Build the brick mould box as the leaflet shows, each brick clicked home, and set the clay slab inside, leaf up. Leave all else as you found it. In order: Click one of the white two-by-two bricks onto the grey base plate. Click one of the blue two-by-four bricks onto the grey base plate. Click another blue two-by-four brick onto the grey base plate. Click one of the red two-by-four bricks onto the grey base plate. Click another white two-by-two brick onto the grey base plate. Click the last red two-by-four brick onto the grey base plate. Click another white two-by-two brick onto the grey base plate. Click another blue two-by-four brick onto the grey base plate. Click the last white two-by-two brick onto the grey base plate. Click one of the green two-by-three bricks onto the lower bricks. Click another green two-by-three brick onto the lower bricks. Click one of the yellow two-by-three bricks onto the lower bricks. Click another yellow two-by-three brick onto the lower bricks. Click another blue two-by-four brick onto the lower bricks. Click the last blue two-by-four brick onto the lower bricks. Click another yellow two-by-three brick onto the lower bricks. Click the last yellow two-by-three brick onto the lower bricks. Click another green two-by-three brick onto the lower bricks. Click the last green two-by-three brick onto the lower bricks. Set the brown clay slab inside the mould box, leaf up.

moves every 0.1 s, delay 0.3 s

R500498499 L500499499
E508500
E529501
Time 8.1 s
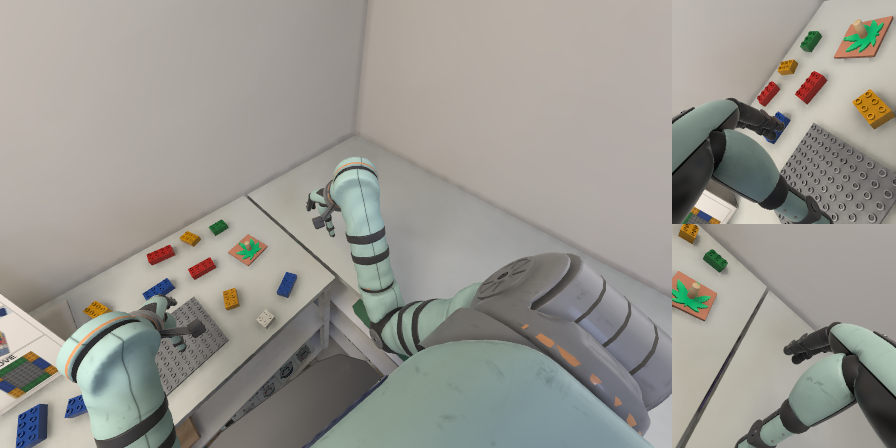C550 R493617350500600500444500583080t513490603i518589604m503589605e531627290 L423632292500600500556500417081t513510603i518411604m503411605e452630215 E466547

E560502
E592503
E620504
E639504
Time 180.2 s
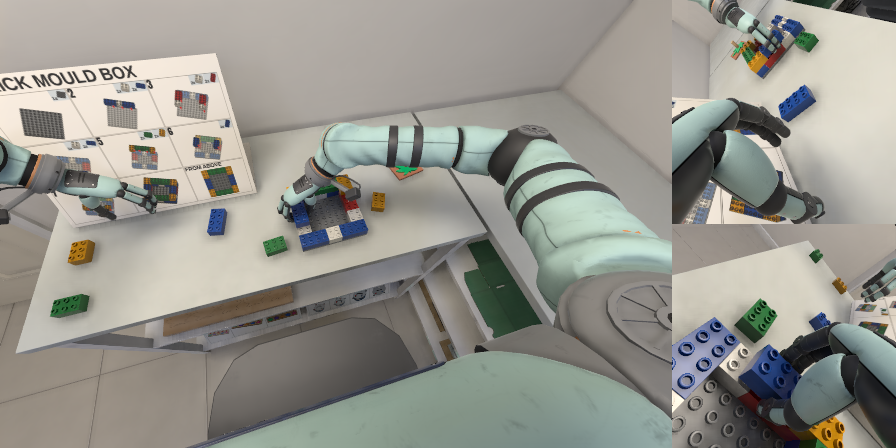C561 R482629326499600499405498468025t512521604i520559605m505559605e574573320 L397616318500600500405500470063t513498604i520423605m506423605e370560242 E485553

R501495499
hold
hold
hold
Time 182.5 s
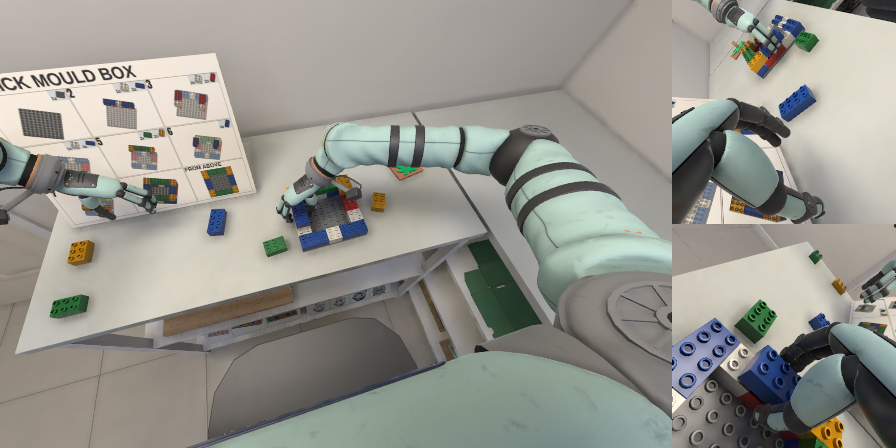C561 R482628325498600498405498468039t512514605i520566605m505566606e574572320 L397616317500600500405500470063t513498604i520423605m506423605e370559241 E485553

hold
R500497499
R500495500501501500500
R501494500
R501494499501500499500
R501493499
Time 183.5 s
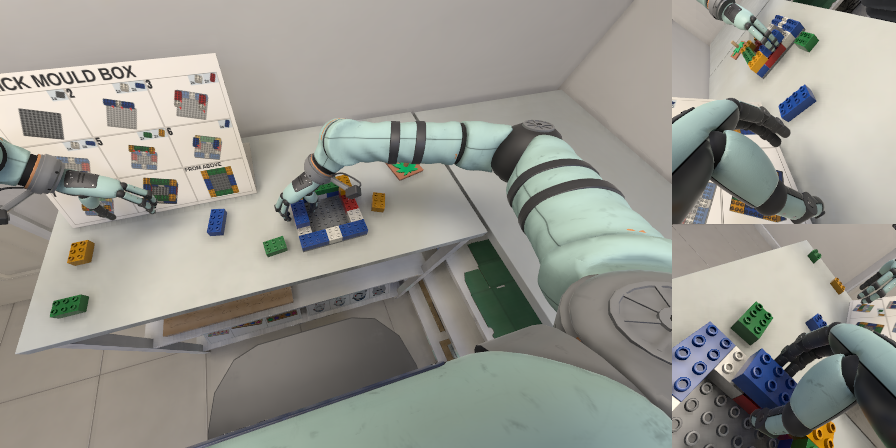C561 R482626326499600500405499469043t513511604i520567605m505567606e574570320 L397616317500600500405500470063t513498604i520423605m506423605e370559241 E485553

Rt500504500i500497500m500497500
Rt500506500i500495500m500494500
Ri500495500
Rt500505500i500495500m500494500
Rt500504500i500494500m500494500
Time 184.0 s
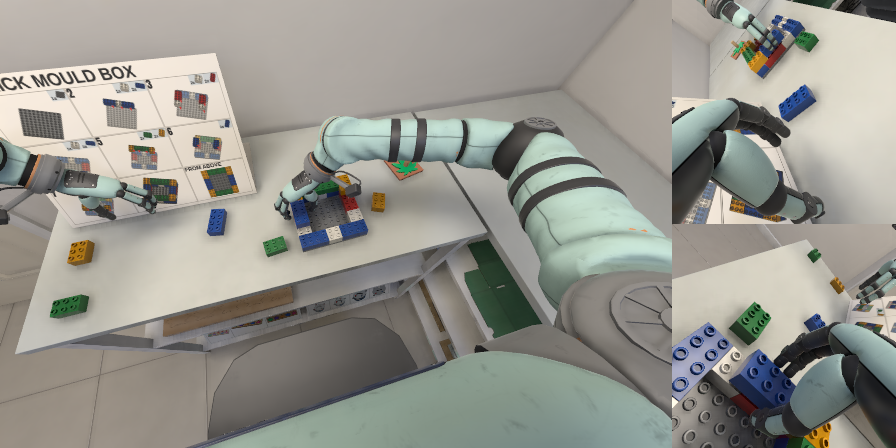C561 R482625326500600500405500469043t513511604i520567605m505567606e574570321 L397616317500600500405500470063t513498604i520423605m505423605e370559241 E485553

Rt500504500i500494500m500499500
R501499499t500501500i500494500
Rt500506499i500497499m500496498
Rt501518495i499492497m500490496
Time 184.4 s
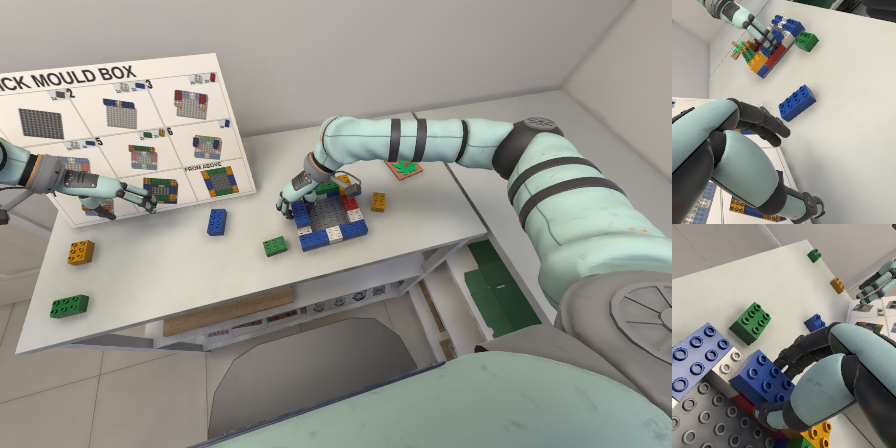C561 R482625326500600500405500469030t513518605i520561606m505560606e574570321 L397616317500600500405500470063t513498604i520423605m505423605e370559241 E485553

Rt503529490i498487495m500485494
Rt503530488i498485495m500485494
Rt503530489i498485496
hold
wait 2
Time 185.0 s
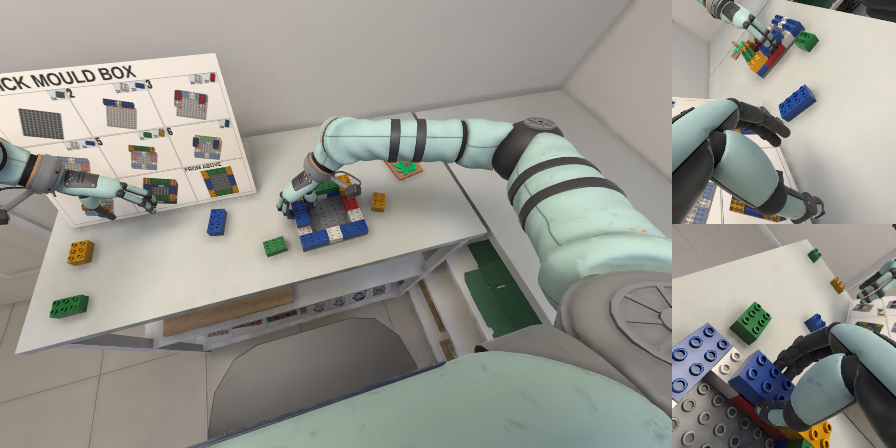C561 R482625326500600500405500469025t513520604i520558605m506558605e574570321 L397616317500600500405500470063t513498604i520423605m506423605e370559241 E485553

hold
R501498499
R501497499
R501496499
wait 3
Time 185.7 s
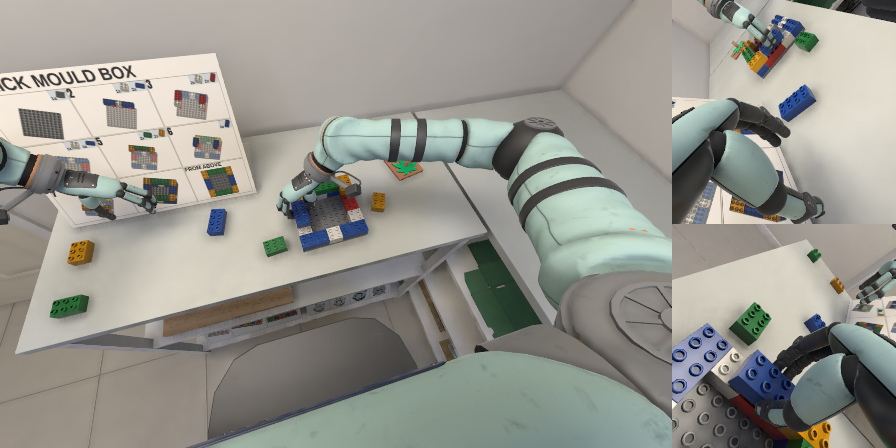C561 R482625326500600500405500469026t513520604i520558605m506558605e574570321 L397616317500600500405500470063t513498604i520423605m506423605e370559241 E485553

R500499500500500499500
R500499500499500498500
R500500500
hold
R501501499
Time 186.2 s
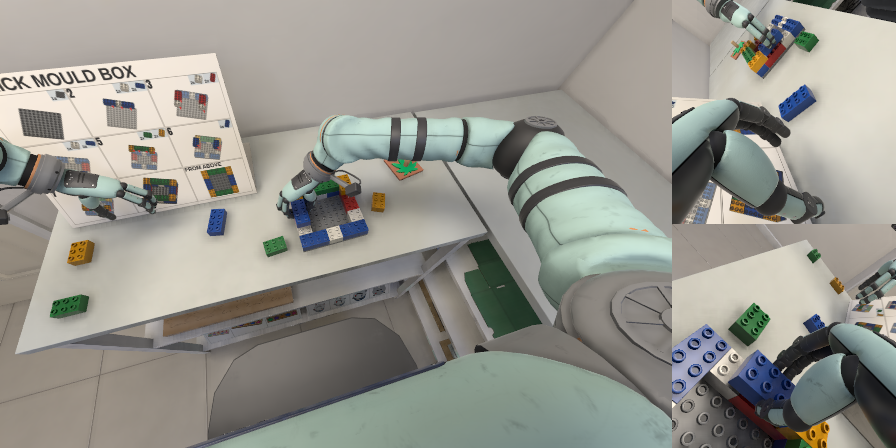C561 R482625326501600500405501469026t513520604i520558605m506558605e574569321 L397616317500600500405500470063t513498604i520423605m506423605e370559241 E485553

R501502499
R501503499
R501506499
R501511499
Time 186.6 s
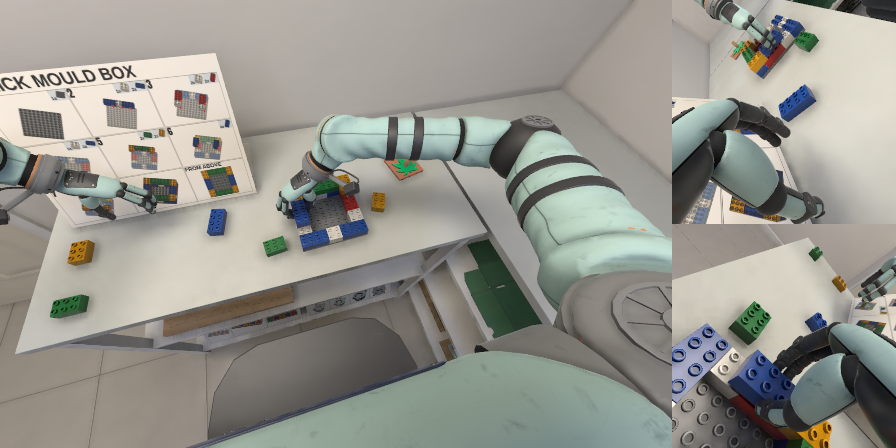C561 R482625326502600499405502469026t513520604i520558605m506558605e573569321 L397616317500600500405500470063t513498604i520423605m506423605e370559241 E485553

R501514499
R501512499
hold
hold
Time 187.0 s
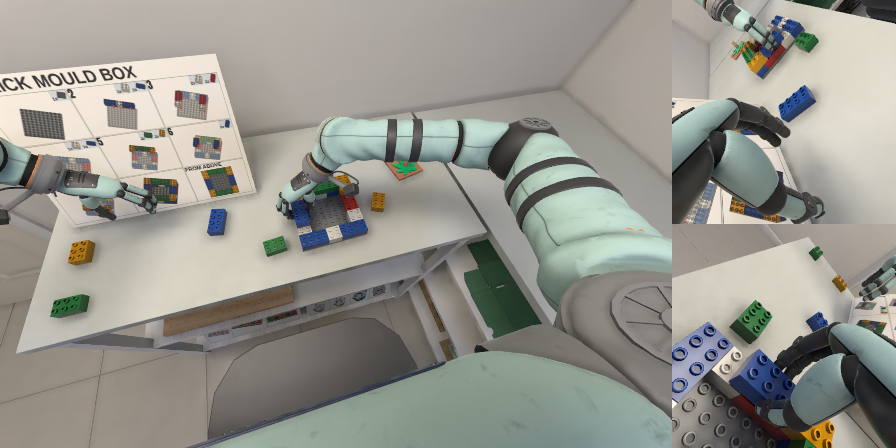C561 R482626327501600500405501469025t513520604i520558605m506558604e573571321 L397616318500600500405500470063t513498604i520423605m506423605e370560242 E485553

R502503499t501516496i499493498m499493498
R502498499t500501500i500500501m500499500
R502498500t500499500i500501500m500501500
R502498499t500499500i500501500m500501500
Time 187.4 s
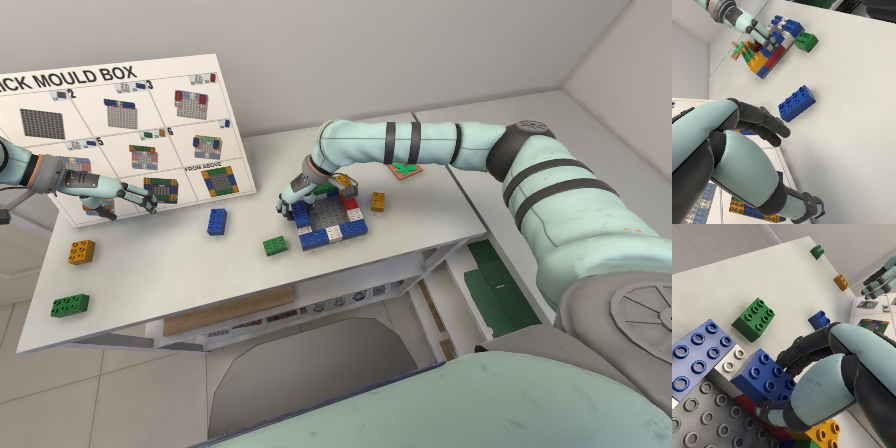C561 R481627327501600500405501469025t513519604i520557605m506557604e572571321 L397616318500600500405500470063t513498604i520423605m506423605e370560242 E485553

R502496499t500498500i500502500m500502500
R501493499t500498500i500502500m500502500
R501485499t500492499i500509499m500509500
R498479499500501500500t500493500i500508500m500509501
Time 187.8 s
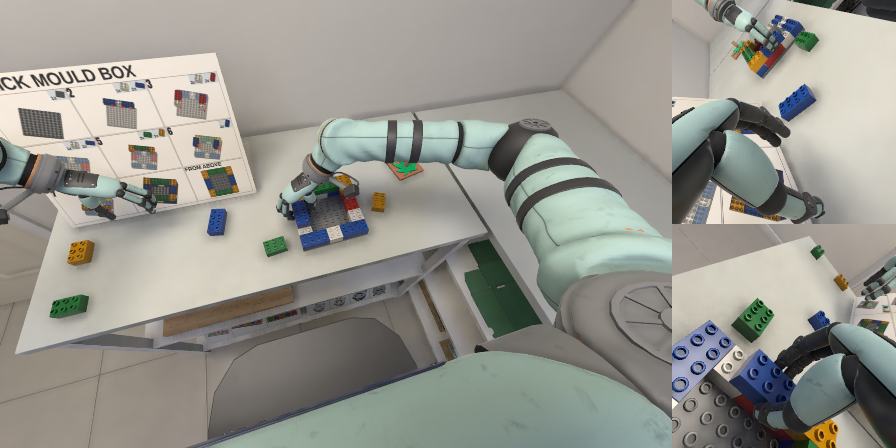C561 R482627326502600499405501469030t513517605i520559605m506559604e573570321 L397616317500600500405500470063t513498604i520423605m506423605e370559241 E485553

R487480498500502500500t500495500i500507500m500507501e488486506
R473484497500504500500t500499500i500502500m500502501
R460490496500506501500t500498500i500503500m499503500
R451496495500506501500
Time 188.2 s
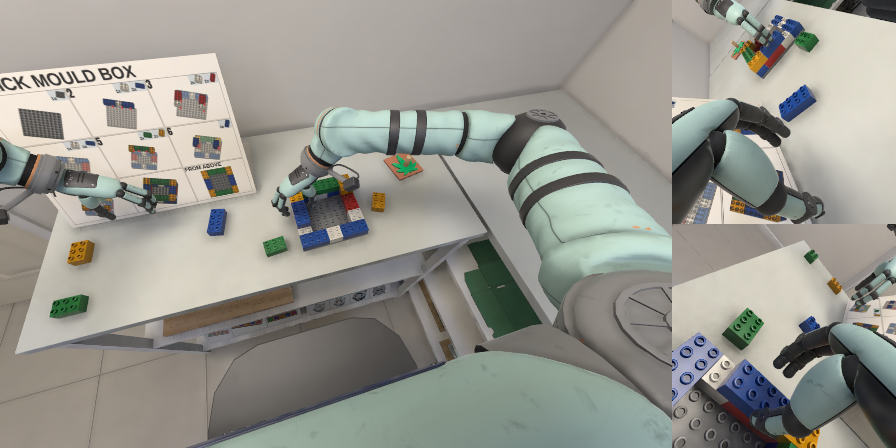C561 R481620326502600499405501470044t513510604i520567605m506567605e573567322 L397616317500600500405500470063t513498604i520423605m506423605e370559241 E485553

R448498494501506501500
R447498494501506501500
R450498494501506501500
R454499495501506502500
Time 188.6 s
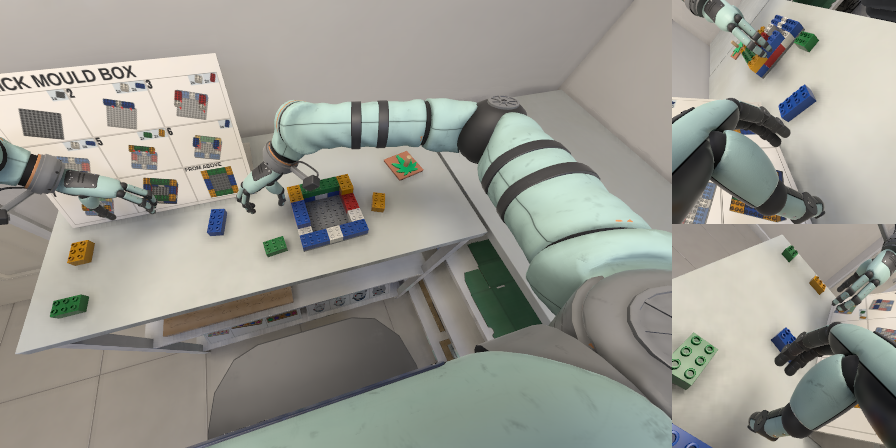C561 R465617325502600499403501477048t513509604i520570605m505570605e558565324 L397616317500600500405500470063t513498604i520423605m506423605e370559241 E485553

R461503496501505502500
R469507497501505501500
R481512498
R493515498501502501500
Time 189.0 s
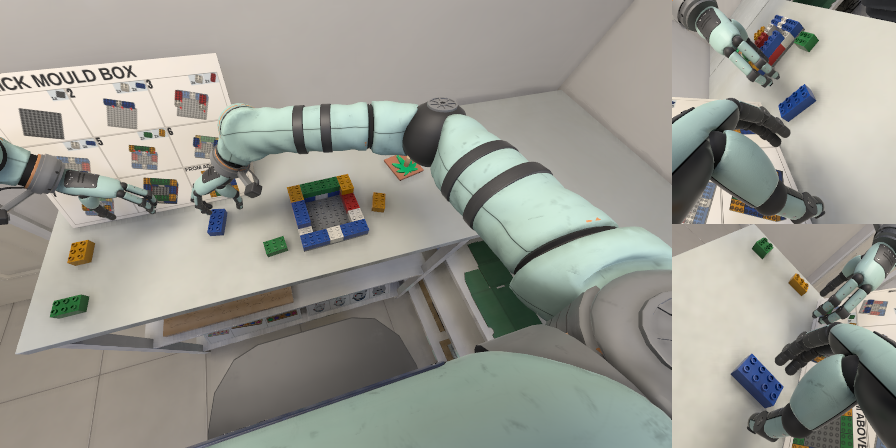C561 R440618323501600499401501486050t513508604i520570605m505571605e537565322 L398616317500600500405500470063t513498604i520423605m505423605e370559241 E485553

R499509498
R501502499
R501499499501500501500
hold
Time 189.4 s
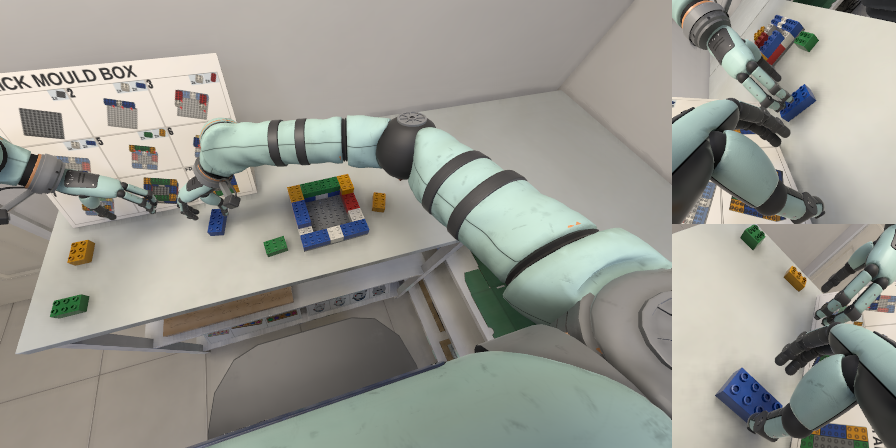C561 R433623322501600499400501490050t513508604i520570605m505571605e528568318 L398616317500600500405500470063t513498604i520423605m506423605e370559241 E485553

hold
R502506502t500504500i500497500m500497500
R502514505500501500500t500505500i500498500m500499500
R502516503t500513499i499494500m500495500
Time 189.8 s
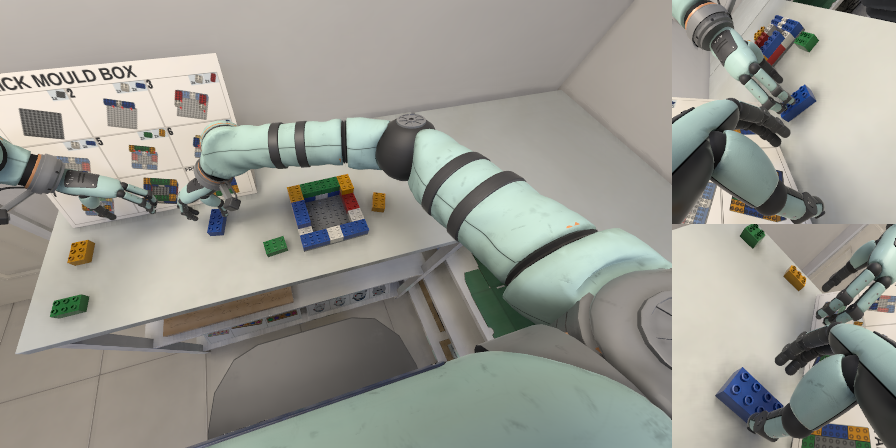C561 R433624322500600500400500491050t513508604i520570605m505571605e528568318 L398616317500600500405500470063t513498604i520423605m506423605e370559241 E485553

R502514500t500504500i500496500
R501509499t500504500i500495500m500495500
R501505499t500502500i500495500m500495500
R502502499t500503500i500495500m500495500
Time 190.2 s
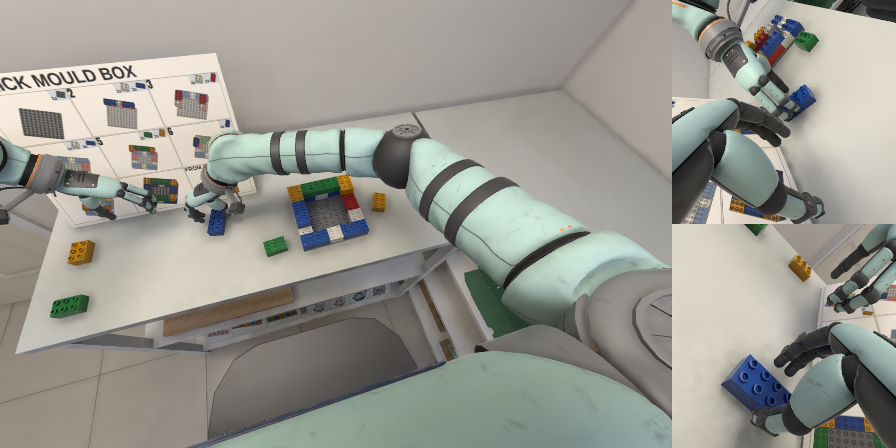C561 R433629323500600500400500492043t513513604i520568605m505569605e527572317 L398616317500600500405500470063t513498604i520423605m506423605e370559241 E485553

Rt500503500i500495500m500496500
R501498499t500503500i500495500m500496500
Rt500499500i500499500m500496500
Rm500495500
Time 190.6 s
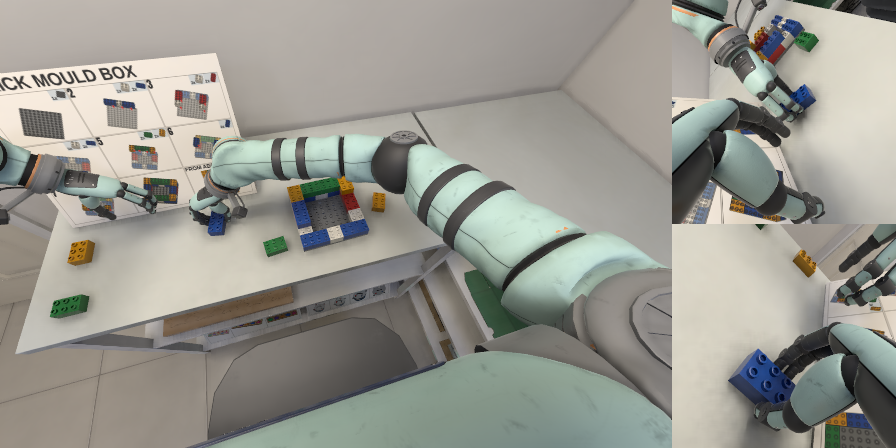C561 R433633324500600500400500492031t513518604i520561605m505562605e527574316 L398616317500600500405500470063t513498604i520423605m506423605e370559241 E485553

R501497499t500506499i500496499m500498499
R501489499t502520495i499490497m500494497
R503479499500499500500t503530490i498485496m500490496
R507471500500498500500t503531489i498485495m500487495e506483508
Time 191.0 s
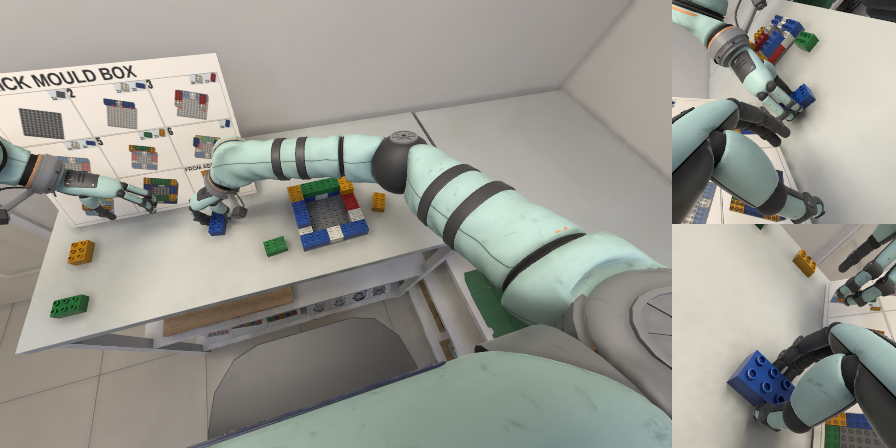C561 R433632323500600500400500492030t513516604i520560606m505559605e527574316 L398616317500600500405500470063t513498604i520423605m506423605e370559241 E485553

R514467501500497500500i498484495e513480511
R527470502500497500500
R535475503500497500500
R525485502
